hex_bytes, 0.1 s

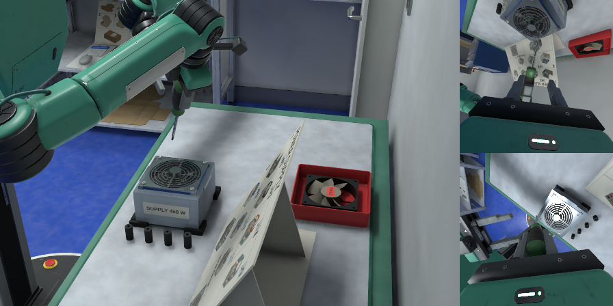R -99 510 1069, -21 88 43, 41 47 -78, 29. L -121 514 1137, 42 55 -73, 87 0 50, 50. Base. Camera 795, 0 52 86, 100 0 0

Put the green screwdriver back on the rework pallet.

7FE8037FF800800800FFF7EC7DC89F81A7DC7FF8AE800800800
